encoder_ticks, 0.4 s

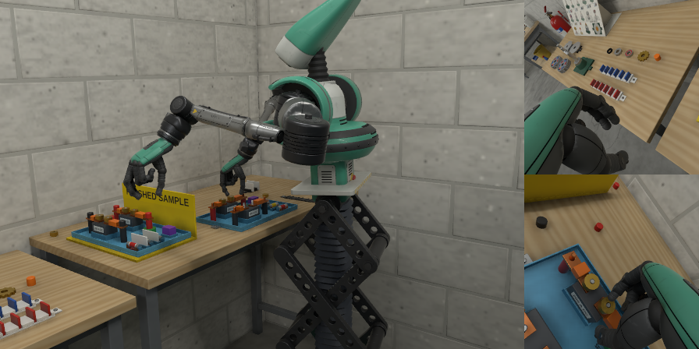R joints 103 38 -120 134 -134 70 -81, 348 -54 91, -10 -2 -99, 98 15 -11, 22, tips 15 21 124, 15 73 126, 6 44 74, -10 41 66, -21 39 60. L joints 108 120 -96 134 58 -81 59, 312 499 223, 0 0 -100, -71 -71 0, 36, tips 15 -21 125, 23 -72 126, 7 -72 126, -10 -40 66, -22 -39 59. Torso joints 324. Base. Camera -405 1478 502, 38 -90 -20, -92 -38 -3
3225,2484,683,3574,526,2843,1130,22,15,21,124,15,73,126,6,44,74,-10,41,66,-21,39,60,3276,3416,953,3576,2707,1129,2720,36,15,-21,125,23,-72,126,7,-72,126,-10,-40,66,-22,-39,59,324,0,0,2048

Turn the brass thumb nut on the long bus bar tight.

3200,2470,687,3558,514,2864,1166,22,15,21,124,15,72,125,6,44,74,-10,41,65,-21,39,60,3276,3412,953,3573,2707,1129,2721,36,15,-21,125,23,-72,126,7,-73,126,-10,-40,65,-22,-39,60,324,0,0,2048
